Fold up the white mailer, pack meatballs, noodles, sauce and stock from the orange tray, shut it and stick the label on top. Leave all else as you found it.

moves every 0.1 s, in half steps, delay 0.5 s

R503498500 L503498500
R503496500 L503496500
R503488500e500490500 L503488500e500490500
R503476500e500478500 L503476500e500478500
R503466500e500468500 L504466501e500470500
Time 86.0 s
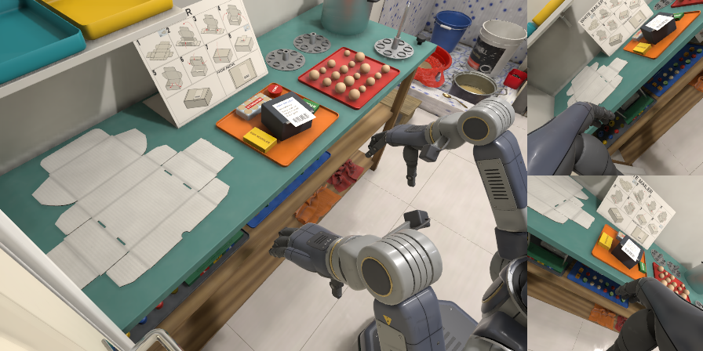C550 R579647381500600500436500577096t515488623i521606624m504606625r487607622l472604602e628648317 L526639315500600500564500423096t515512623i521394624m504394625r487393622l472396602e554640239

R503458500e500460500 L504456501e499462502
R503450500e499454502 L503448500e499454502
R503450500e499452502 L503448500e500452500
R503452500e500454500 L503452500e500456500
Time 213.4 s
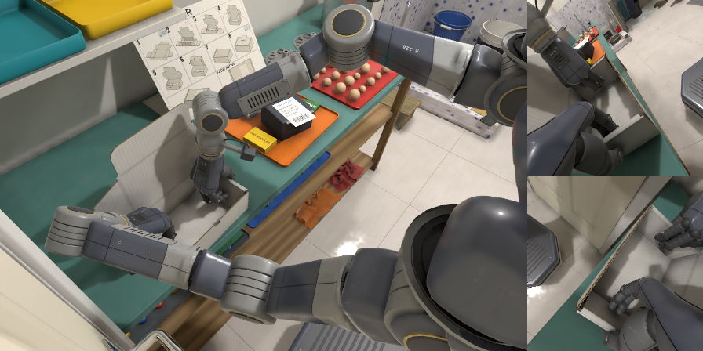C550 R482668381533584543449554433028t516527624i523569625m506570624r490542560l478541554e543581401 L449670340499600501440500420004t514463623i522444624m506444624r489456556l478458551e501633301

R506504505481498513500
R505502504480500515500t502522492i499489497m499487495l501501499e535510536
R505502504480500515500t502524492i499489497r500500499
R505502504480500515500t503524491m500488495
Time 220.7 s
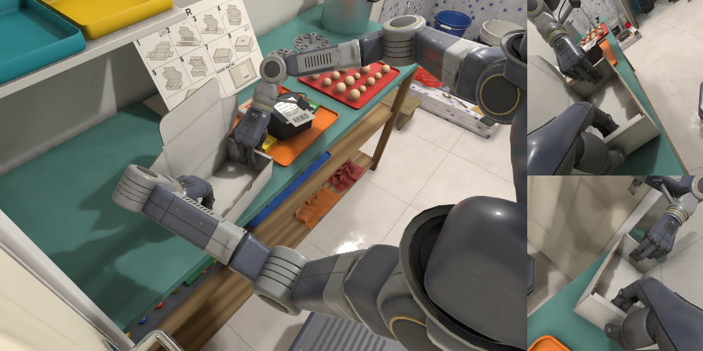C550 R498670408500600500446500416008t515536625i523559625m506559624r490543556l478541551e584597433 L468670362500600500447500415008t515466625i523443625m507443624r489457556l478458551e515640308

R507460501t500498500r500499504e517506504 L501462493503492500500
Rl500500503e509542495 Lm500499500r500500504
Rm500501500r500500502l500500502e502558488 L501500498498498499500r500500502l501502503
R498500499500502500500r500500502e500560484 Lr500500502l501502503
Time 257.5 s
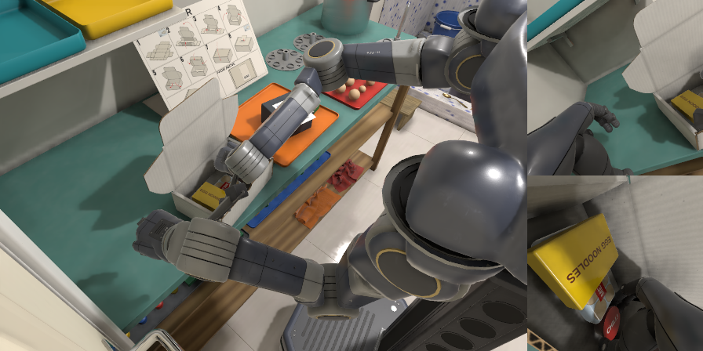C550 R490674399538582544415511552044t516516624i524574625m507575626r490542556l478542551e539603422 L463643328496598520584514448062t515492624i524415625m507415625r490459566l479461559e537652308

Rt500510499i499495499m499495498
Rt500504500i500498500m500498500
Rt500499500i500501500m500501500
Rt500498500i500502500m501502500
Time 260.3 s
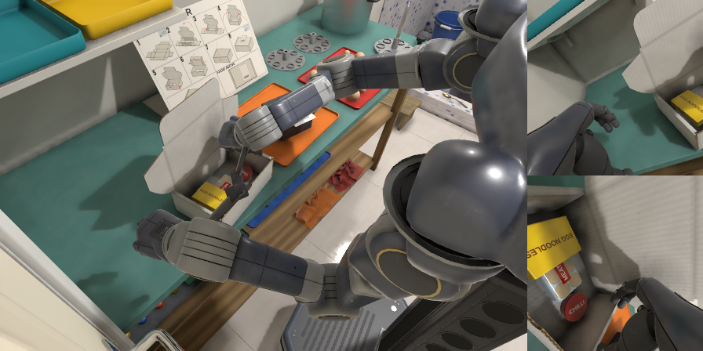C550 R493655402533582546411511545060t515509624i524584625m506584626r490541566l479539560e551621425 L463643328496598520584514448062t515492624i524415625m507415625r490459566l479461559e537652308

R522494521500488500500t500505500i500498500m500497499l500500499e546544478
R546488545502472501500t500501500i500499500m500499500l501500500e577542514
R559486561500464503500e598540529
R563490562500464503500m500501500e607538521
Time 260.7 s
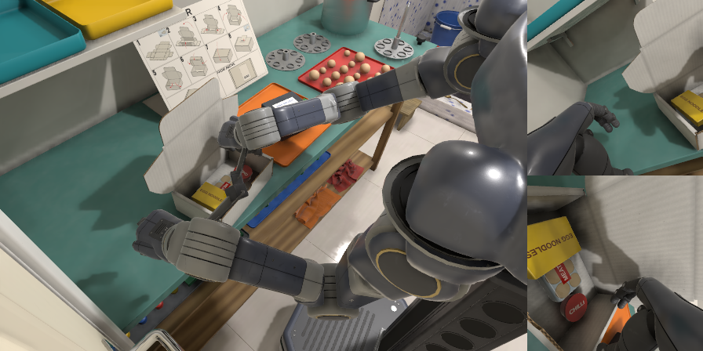C550 R493655402534582546411511545060t515509624i524584625m506584626r490541566l479539560e556632415 L463643328496598520584514448062t515492624i524415625m507415625r490459566l479461559e537652308

R563494559500464503500e614536503
R561498558500464503500
R561498558499464502500e609538437
R561498561500464500500e586536402
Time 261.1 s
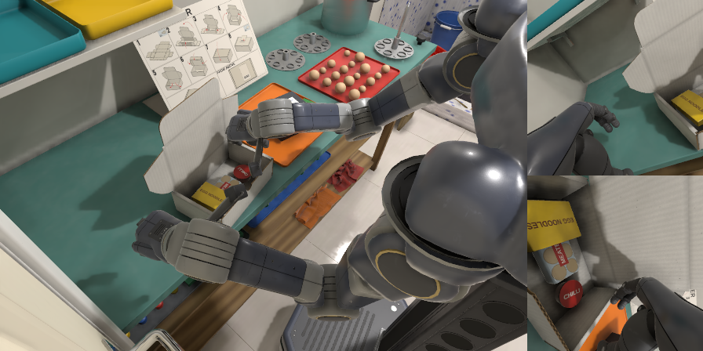C550 R501653411524582552405510528057t515511624i524583625m506583626r490541566l479539559e571642416 L463643328496598520584514448062t515492624i524415625m507415625r490459566l479461559e537652308

R562498564502464501500
R562498564502464501500
R560496565502464501500
R560498565502464501500
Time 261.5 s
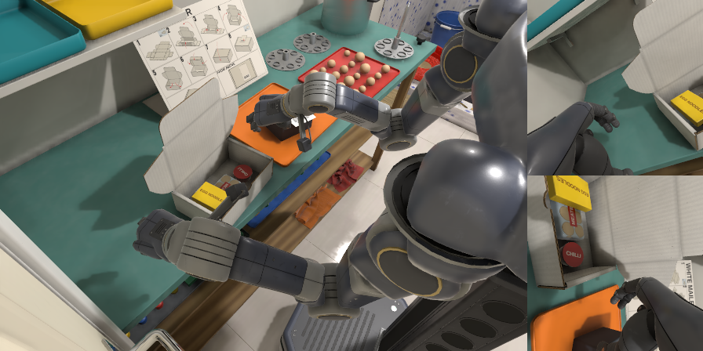C550 R513653425507583555400508501058t515510624i524583625m506583625r490541566l479539560e597651410 L463643328496598520584514448062t515492624i524415625m507415625r490459566l479461559e537652308

R559498564500462503500
R558498565500462503500
R553496567500464503500
R551496568500464503500e542478581
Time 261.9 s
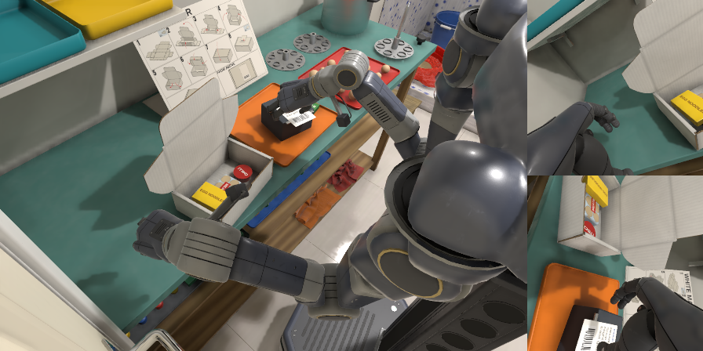C550 R525652439490583555404506473058t515510624i524583625m506583625r490541566l479539560e605654391 L463643328496598520584514448062t515492624i524415625m507415625r490459566l479461559e537652308

R544498570500462503500
R537502572500462503500e544462585
R526520563500464503500e534464569
R519542549500466503500
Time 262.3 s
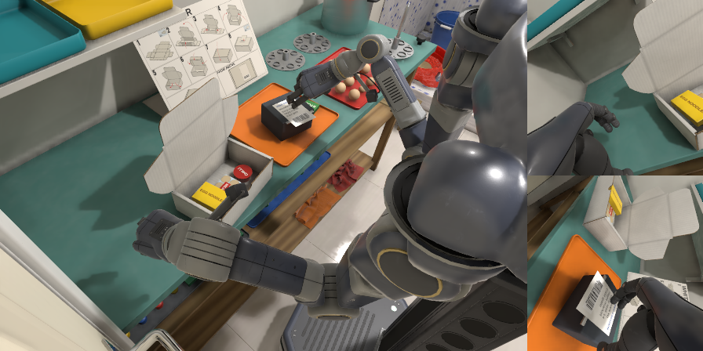C550 R537652454473582550415504447058t515510624i524583625m506583625r490541566l479539560e609653399 L463643328496598520584514448062t515492624i524415625m507415625r490459566l479461559e537652308

R510554529502470501500
R504556511502480501500
R502538501500490500500
R500514497500496500500
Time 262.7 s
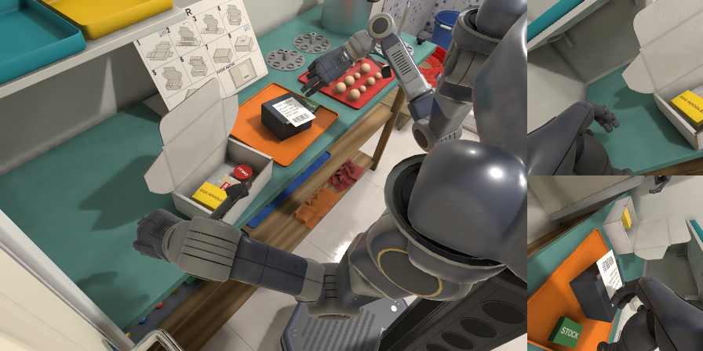C550 R544654469458582540433502426058t515510624i524583625m506583625r490541566l479539560e618645417 L463642328496598520584514448062t515492624i524415625m507415625r490459566l479461559e537652308

hold
hold
hold
R501498498
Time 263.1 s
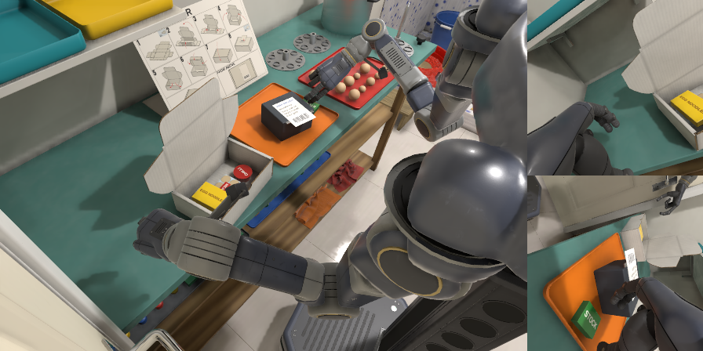C550 R545665474451581532446502416058t515510624i524583625m506583625r490541566l479539560e618644420 L463643328496598519584514448062t515492624i524415625m507415625r490459566l479461559e537652308

R501506498
R501526498
R501542498
R501540498
R501528498
R500512497
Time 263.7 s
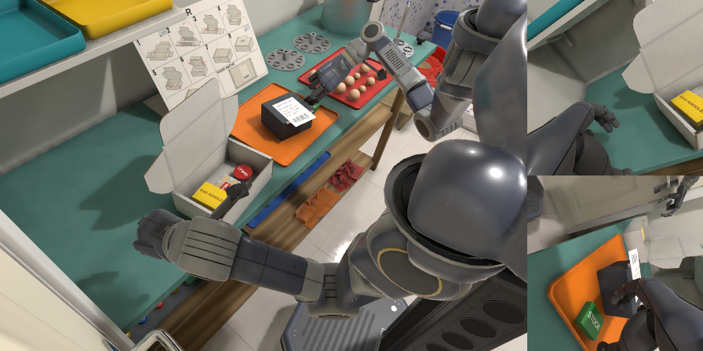C550 R545665473451581532447502415058t515510624i524583625m506583625r490541566l479539560e618644420 L463643328496598519584514448062t515492624i524415625m507415625r490459566l479461559e537652308

R501502496
hold
Rt500505500i500495500m500495500
hold
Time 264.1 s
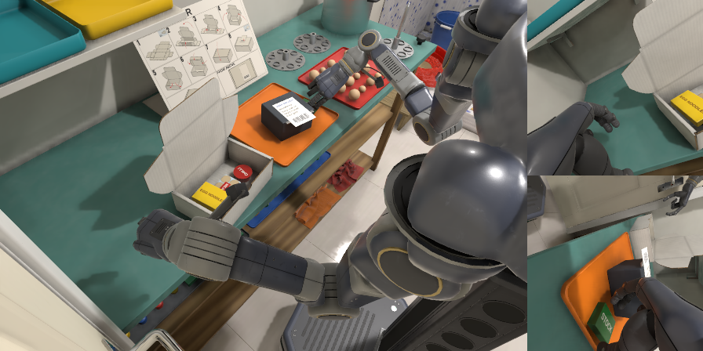C550 R545673474451581532447502415058t515510624i524583625m506583625r490541566l479539560e617646417 L463643328496598519584514448062t515492624i524415625m507415625r490459566l479461559e537652308

Rt500505500i500495500m500495500
Rt500504500i500495500m500495500
Rt500504500i500495500m500495500
Rt500504500i500495500m500495500
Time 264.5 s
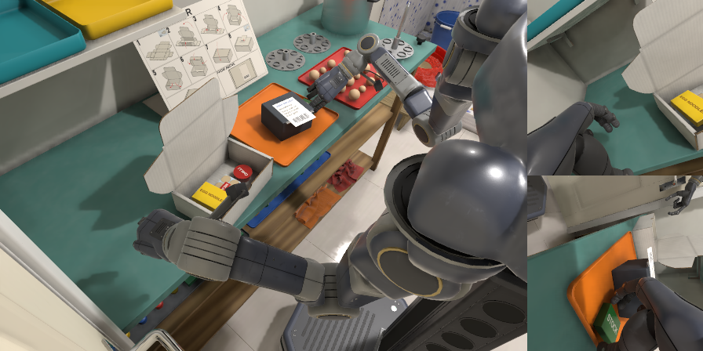C550 R545674473451581532447502415058t515510624i524583625m506583625r490541566l479539560e617646417 L463643328496598520584514448062t515492624i524415625m507415625r490459566l479461559e537652308

Rt500504500i500495500m500495500
Rt500504500i500495500m500495500
Rt499500500i500499500m500495500
Rm500495500
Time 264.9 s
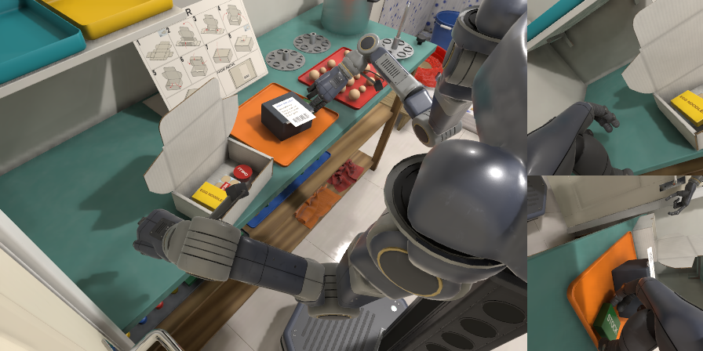C550 R545674473451581532447502415044t515516625i524575625m506576625r490541566l479539560e617646417 L463643328496598519584514448062t515492624i524415625m507415625r490459566l479461559e537652308

Rm500495500
Rm500495500
Rm500494500
Rm500494500
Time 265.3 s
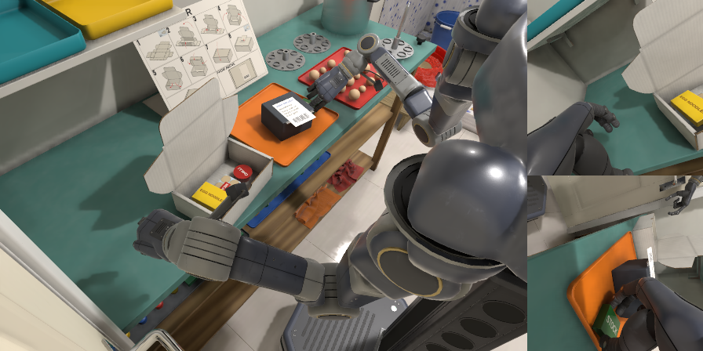C550 R545674473451581532447502415036t515519625i524571626m506570625r490541566l479539560e617646417 L463643328496598520584514448062t515492624i524415625m507415625r490459566l479461559e537652308

Rm500493499
Rt501506499i500498499m500497498
Rt501512498i500496499m500496497r500500499l500501498
Rt501516498i499494499m500494497r500500497l500500497
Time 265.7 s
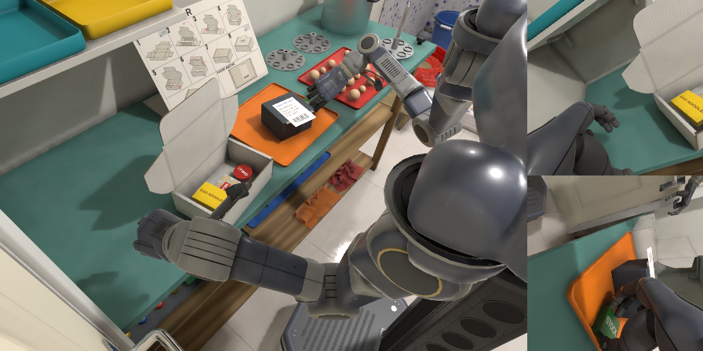C550 R545674473451581532447502415036t515517625i524571626m506566626r490541566l479539560e617646417 L463643328496598520584514448062t515492624i524415625m507415625r490459566l479461559e537652308

R501500498t501512498i499496499
Rt501512498m500492497r500500497l501500497
Rt501513498i500496499m500491496r500500497
Rl501501498
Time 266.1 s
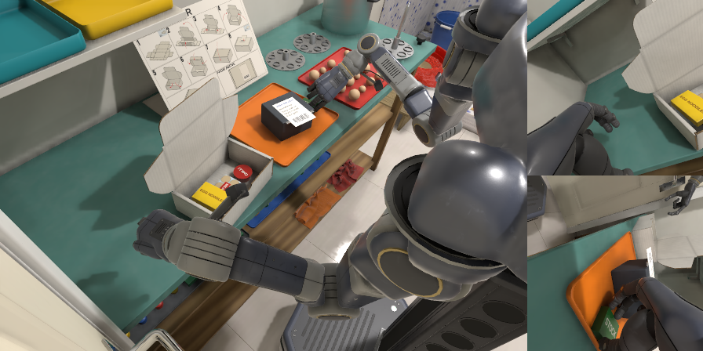C550 R545674473451581532447502415035t515517625i524570625m506564626r490541566l479539559e617646417 L463643328496598520584514448062t515492624i524415625m507415625r490459566l479461559e537652308

Rr500500497l500500498
Rt501508499i500498500m500495498r500500499l500500499
Rt500501500i499500500m500499500r500500501l500500501
Rt500499500i500501500m500501500
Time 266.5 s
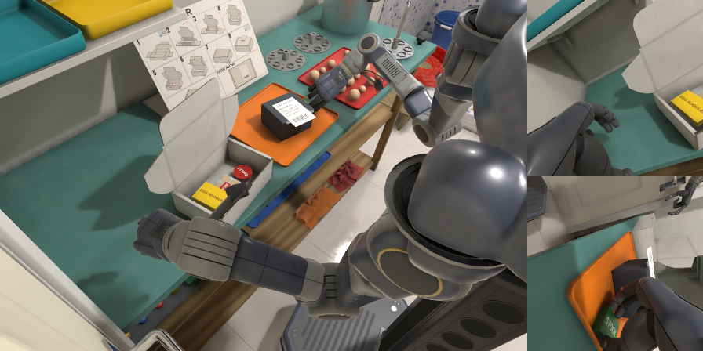C550 R545674473451581532447502415033t514519624i524568625m506565626r490541561l480539555e617646417 L463643328496598520584514448062t515492624i524415625m507415625r490459566l479461559e537652308

Rt500498500i500503500m500503500
Rt500497500i500504500m500504500
Rt500494500i500506500m500510500r500500501l500500501
Ri500506500m500513499r500500502l500500502
Rt501499500m500509499l500499503
Rt501502500r500500502
Ri500501500r500500502l500500502
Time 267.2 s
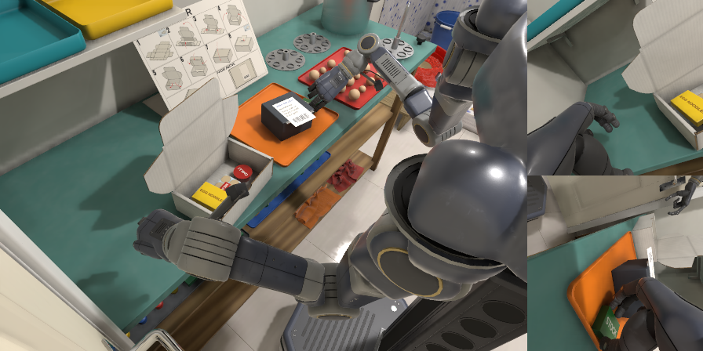C550 R545674473451581532447502415038t514516625i524572625m506568626r490541561l479540555e617646417 L463643328496598519584514448062t515492624i524415625m507415625r490459566l479461559e537652308

R501488498500502500500t500495500i500508500m500506500r500500502
R502464501496508499500t500486500i500516500m500514500r500500502l500500501
R502448504493516499500
R502448507490526500500e506494508
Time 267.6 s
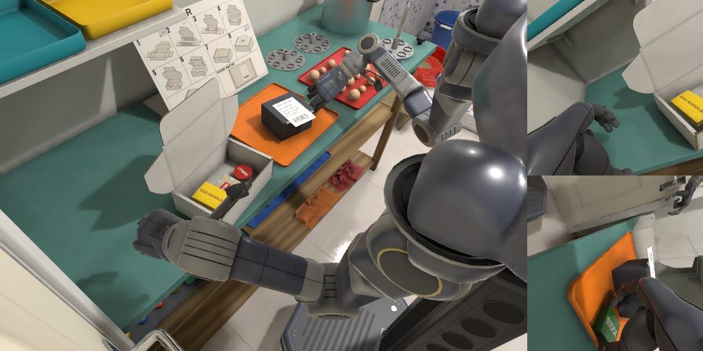C550 R545674473451581532447502415050t515513625i524577625m506579625r490541563l479539558e617646417 L463643328496598520584514448062t515492624i524415625m507415625r490459566l479461559e537652309

R505454509487530497500i500502500
R507458514487532497500
R507460516486532499500
R508460519486532499500
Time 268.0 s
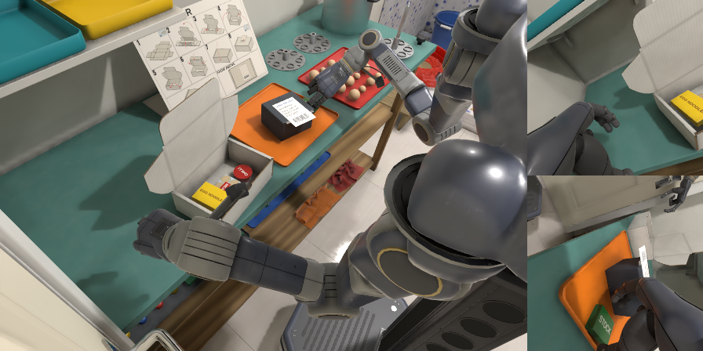C550 R545668474454583533441500419074t515503625i524592625m506591625r490540566l478539559e617645418 L463643328496598519584514448062t515492624i524415625m507415625r490459566l479461559e537652309

R508460519487532497500
R509460518487532497500
R509460518486532499500
R506460518486532499500
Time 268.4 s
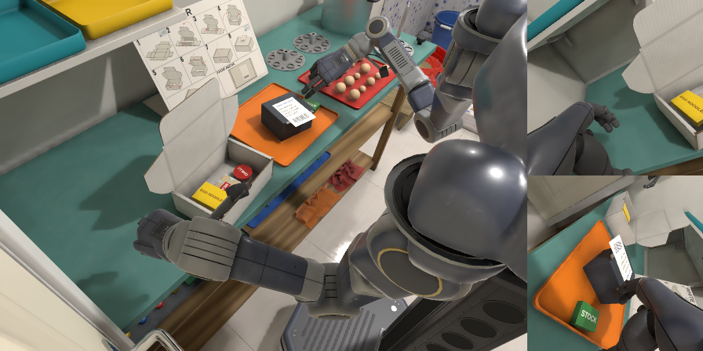C550 R547659477464587534424493436078t515500624i524594625m506593625r490540566l478539559e618644420 L463643328496598520584514448062t515492624i524415625m507415625r490459566l479461559e537652308

R501460511487532497500
R496464502487532497500
R489472491486532499500
R482486480486532499500e496502499
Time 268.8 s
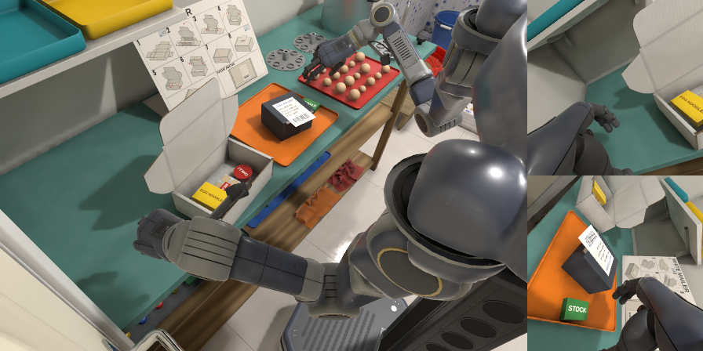C550 R549650482474591532410489458078t515500624i524594625m506593625r490540566l478539559e619642424 L463643328496598520584514448062t515492624i524415625m507415625r490459566l479461559e537652308

R479504475487532497500
R482520478487532497500
R485532480486532499500
R489538485486532499500
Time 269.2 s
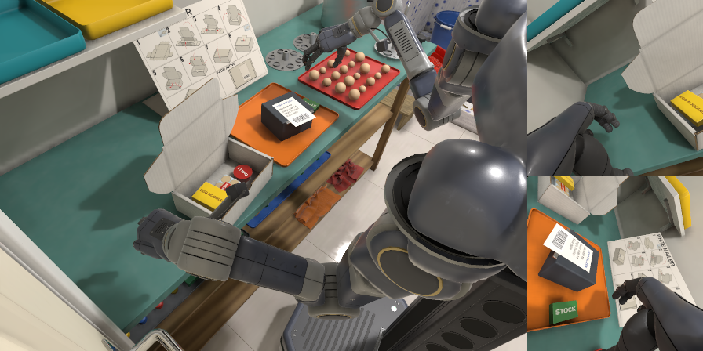C550 R548643483484595527402488483078t515500624i524594625m506593625r490540566l478539559e618640427 L463643328496598519584514448062t515492624i524415625m507415625r490459566l479461559e537652308

R493540489486530499500
R495540493487530497500
R498540496487532497500
R498542499487532497500
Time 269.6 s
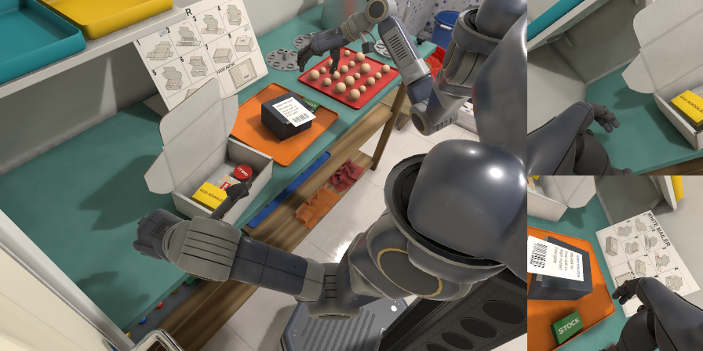C550 R544647478491598519401490509078t515500624i524594625m506593625r490540566l478539559e615643422 L463643328496598519584514448062t515492624i524415625m507415625r490459566l479461559e537652308

R498542499487530497500
R500542497488526498500
R501534498491520498500
R501518498496510499500
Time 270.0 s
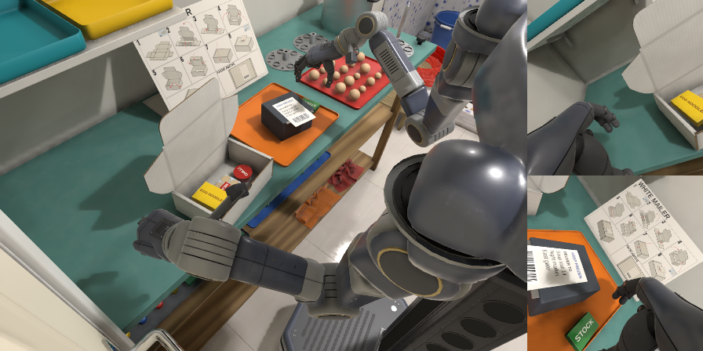C550 R543656477497600509406494534078t515500624i524594625m506593625r490540566l478539559e612647416 L463643328496598520584514448062t515492624i524415625m507415625r490459566l479461559e537652308

hold
hold
hold
hold
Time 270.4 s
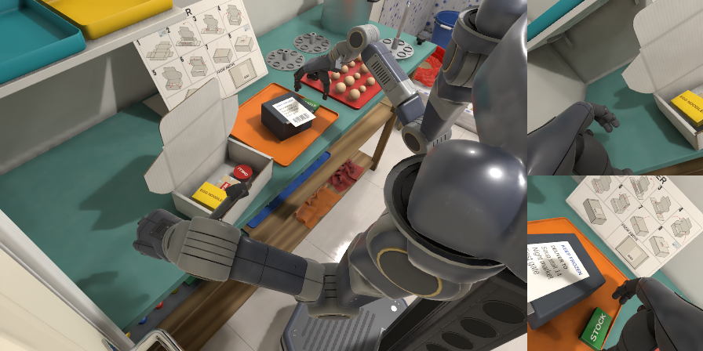C550 R543666476500600500415500552078t515500624i524594625m506593625r490540566l478539559e610649412 L463643328496598520584514448062t515492624i524415625m507415625r490459566l479461559e537652308

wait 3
R500520497500502500500
R500542497
R500544497500502500500
R501532498
R501516498
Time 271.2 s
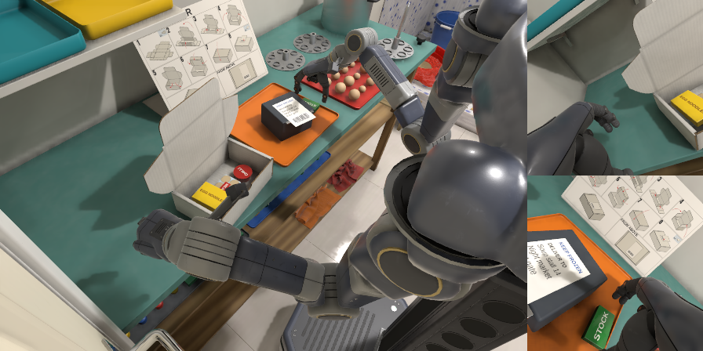C550 R543666476500600500415500553078t515500624i524594625m506593625r490540566l478539559e610649412 L463643328496598520584514448062t515492624i524415625m507415625r490459566l479461559e537652308

hold
R501500498
Rt500504500i500495500m500496500
Ri500494500m500495500
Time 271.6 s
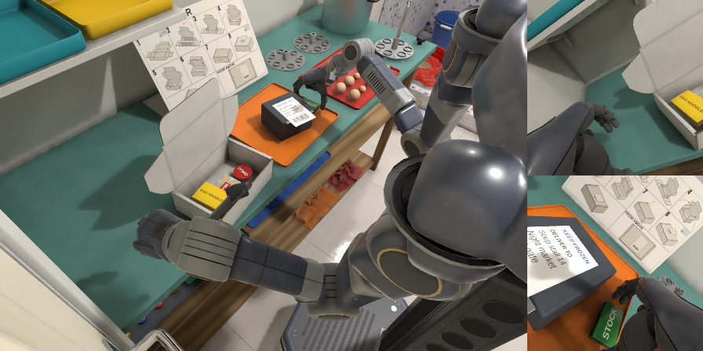C550 R543675476500600500416500554078t515500624i524594625m506593625r490540566l478539559e609651407 L463643328496598520584514448062t515492624i524415625m507415625r490459566l479461559e537652308

Rt500504500i500494500m500495500
Rt500504500i500494500m500495500
Rt500504500i500494500m500495500
Rt500504500i500494500m500495500
Rt500504500i500495500m500495500
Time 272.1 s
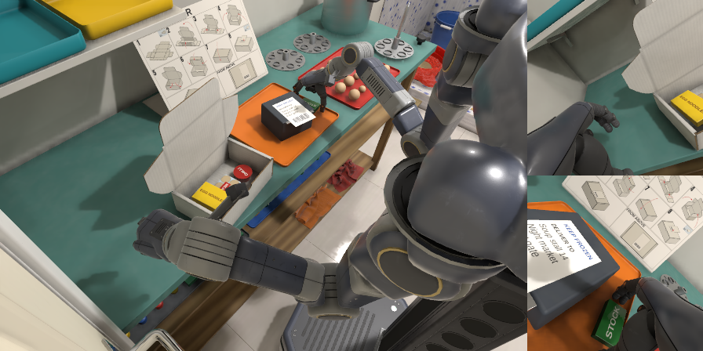C550 R543676476500600500416500554074t515502624i524591625m506591625r490540566l478539559e609651406 L463643328496598520584514448062t515492624i524415625m507415625r490459566l479461559e537652308

Rt500504500i500495500m500495500
Rt500499500i500500501m500495500
Rt500502500i500499500m500499500
Rt500507500i500497500m500499500r500500499
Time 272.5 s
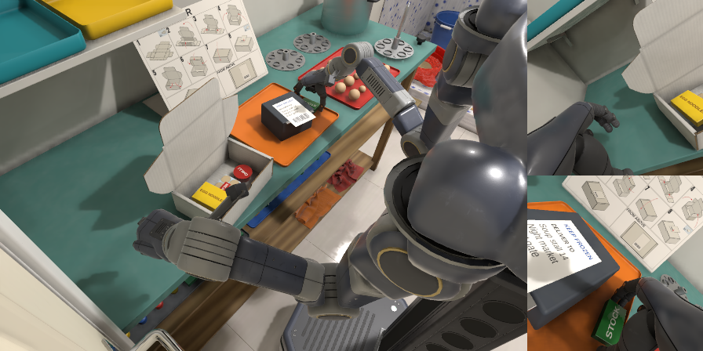C550 R543676476500600500416500554062t515507624i524583625m506585625r490540566l478539559e609651406 L463643328496598520584514448062t515492624i524415625m507415625r490459566l479461559e537652308

Rt501513499i499495499m500497499r500500497l501501498
Rt501513499i499495499m500496499
Rt501513499i499493499m500494499r500500497l501501497
Ri500492499m500493499r500500497
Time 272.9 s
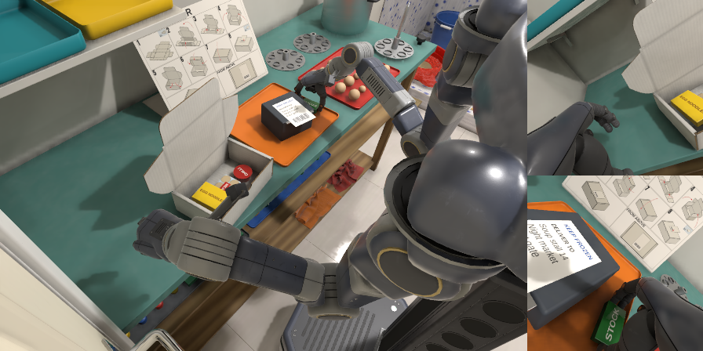C550 R543676476500600500416500554058t515507624i524580626m506580625r490540566l478539559e609651406 L463643328496598520584514448062t515492624i524415625m507415625r490459566l479461559e537652308

Rl500500498
Rr500500497l500500498
R501492498e506496508
R500466497t500512499r500500497l500501498e509492520
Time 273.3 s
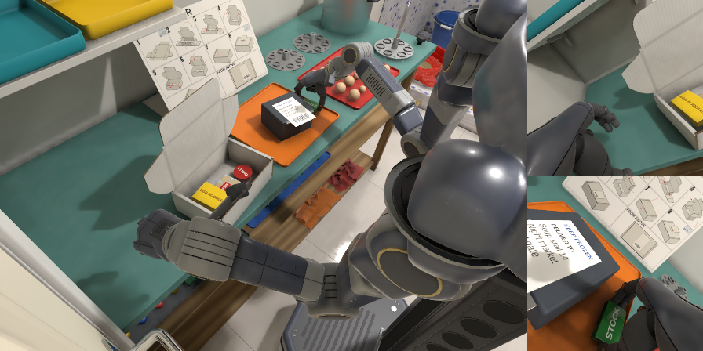C550 R543676476500600500416500554055t515510624i523580625m506580625r490541563l479540557e609651406 L463643328496598520584514448062t515492624i524415625m507415625r490459566l479461559e537652308

R498436496
R495412491r499501498l500501498
R490402481
R477404465
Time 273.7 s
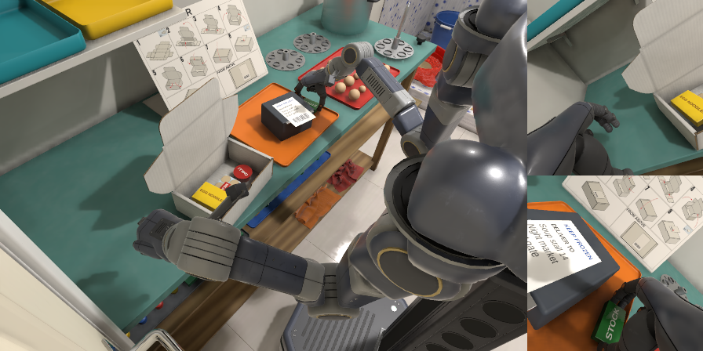C550 R543675476500600500416500554054t515510624i524579625m506580625r491540559l479540554e609651407 L463643328496598520584514448062t515492624i524415625m507415625r490459566l479461559e537652308

R465414451r500501499l500501499
R454432436e482480544
R444450426e475482537
R441466418
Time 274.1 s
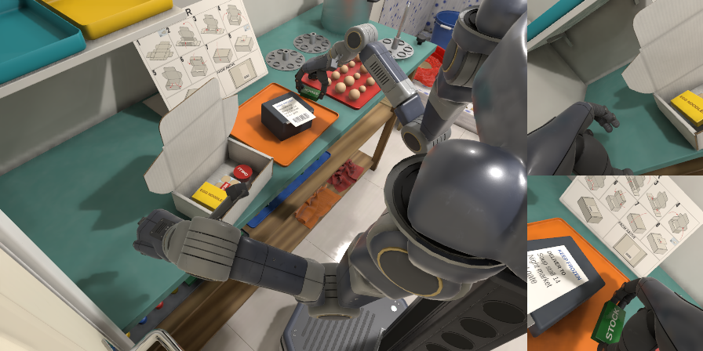C550 R541658474500600500416500554054t515510624i524579625m506580625r490541557l478541552e610648416 L463643328496598520584514448062t515492624i524415625m507415625r490459566l479461559e537652308

R439478414500498500500
R439488411
R437496409
R439504411e452494505
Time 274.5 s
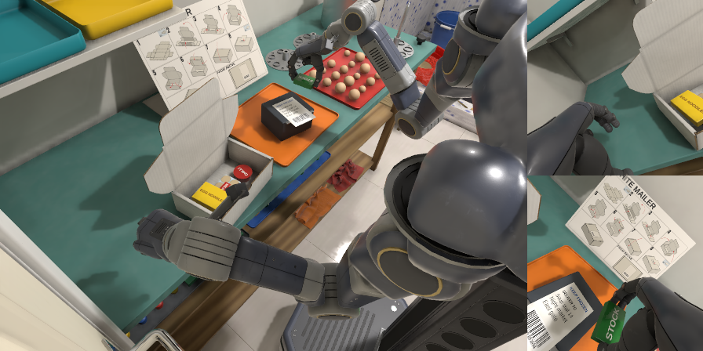C550 R531642461500600500416500554054t515510624i524579625m506580625r490542556l478542551e605643425 L463643328496598519584514448062t515492624i524415625m507415625r490459566l479461559e537652308

R440510412499500502500e452492502
R442514410e449494496
R442518410e445494491
R442520410e444492490
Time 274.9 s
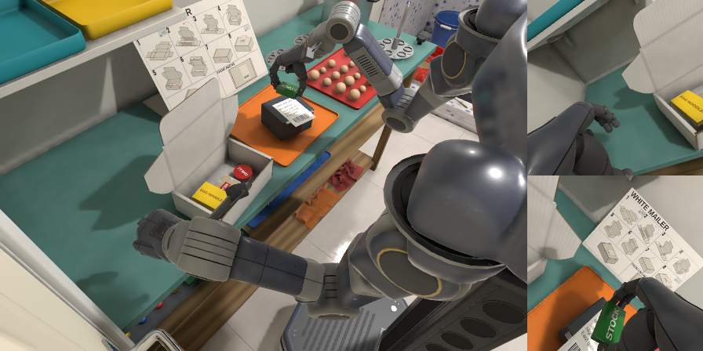C550 R517639441501600501416500554054t515510624i524579625m506580625r490542556l478542551e595642427 L463643328496598519584514448062t515492624i524415625m507415625r490459566l479461559e537652308

R442522410
R442524413500498500500
R443526415
R448534418
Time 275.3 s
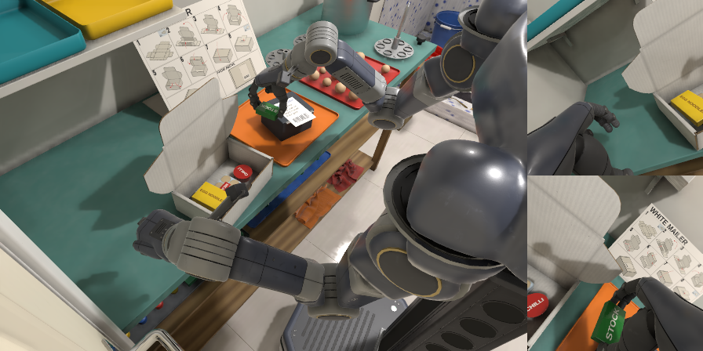C550 R504643421500600500416500554054t515510624i524579625m506580625r490542556l478542551e584641426 L463643328496598519584514448062t515492624i524415625m507415625r490459566l479461559e537652308

R453544428e462494474
R468554451e485502480
R484562472e508514484
R496556489e519518490
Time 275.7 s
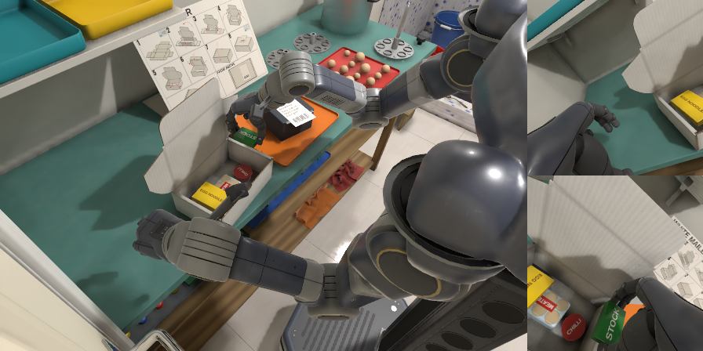C550 R491648401501600500415501553054t515510624i524579625m506580625r490542556l478542551e570638422 L463643328496598520584514448062t515492624i524415625m507415625r490459566l479461559e537652308

R501544498499500502500e521514494
R503532503
R503522500
R503512500
